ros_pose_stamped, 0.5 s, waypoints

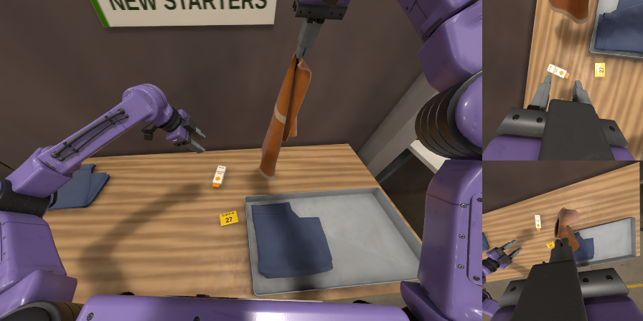R 595 -136 616, 25 5 -97, 3 -100 -5, 3. L 538 157 353, 27 -40 -88, -96 -9 -26, 44. Base. Camera 128 2 736, 66 2 -75, 3 -100 0
right_pose: {position: {x: 0.5952, y: -0.1360, z: 0.6158}, orientation: {x: -0.992, y: -0.009, z: -0.125, w: 0.025}}
right_gripper: {position: 0.0026}
left_pose: {position: {x: 0.5381, y: 0.1567, z: 0.3528}, orientation: {x: 0.697, y: -0.672, z: 0.245, w: 0.051}}
left_gripper: {position: 0.0443}
base: {forward: 0.0000, left: 0.0000, turn_left: 0.000}

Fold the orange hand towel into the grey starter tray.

right_pose: {position: {x: 0.5789, y: -0.1384, z: 0.6156}, orientation: {x: -0.981, y: 0.172, z: -0.043, w: 0.084}}
right_gripper: {position: 0.0000}
left_pose: {position: {x: 0.5383, y: 0.1566, z: 0.3519}, orientation: {x: 0.697, y: -0.672, z: 0.245, w: 0.051}}
base: {forward: 0.0001, left: 0.0000, turn_left: 0.000}
